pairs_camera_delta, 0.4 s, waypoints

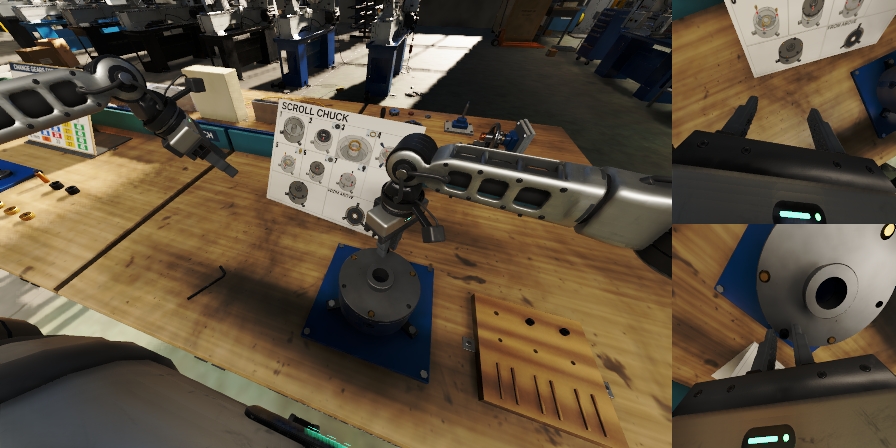R 109 50 477, -1 69 73, -80 43 -41, 22. L -256 -142 521, 42 38 83, 56 61 -56, 70. Base. Head 19 47. Camera 492, 0 -68 -73

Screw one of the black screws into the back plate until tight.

R: position x=-1 y=+1 z=+0 rotation rx=+0.0 ry=+0.0 rz=+0.0 grip=-22 | L: position x=+0 y=+0 z=-1 | base forward=-1 left=+0 turn_left=+0.0 | head pan=+0.0 tilt=-0.1
